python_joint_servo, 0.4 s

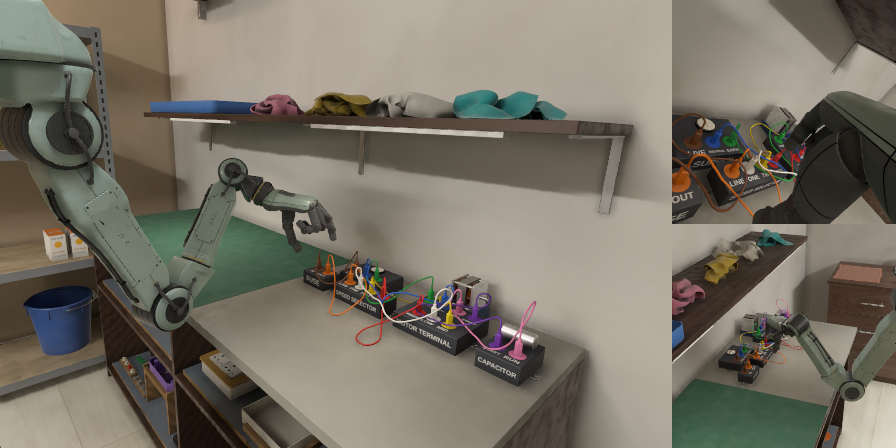R joints -16 20 128 -50 -102 32, 611 -23 167, 29 -25 -92, 61 -69 38, 53, tips 20 7 149, 19 106 150, 8 52 89, -13 49 80. Torso joints 501. Base. Camera -25 -810 468, 65 72 -25, 75 -66 3
arm.servo_j([-0.274, 0.340, 2.227, -0.880, -1.775, 0.565])
arm.gripper.move(0.053)
arm.move_thumb(0.020, 0.007, 0.149)
arm.move_index(0.019, 0.106, 0.150)
arm.move_middle(0.008, 0.052, 0.089)
arm.move_ring(-0.013, 0.049, 0.080)
torso.move(0.501)
base.move(0.000, 0.000, 0.000)

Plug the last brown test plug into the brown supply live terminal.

arm.servo_j([-0.272, 0.284, 2.278, -0.849, -1.767, 0.505])
arm.gripper.move(0.054)
arm.move_thumb(0.020, 0.006, 0.149)
arm.move_index(0.019, 0.105, 0.150)
arm.move_ring(-0.013, 0.048, 0.080)
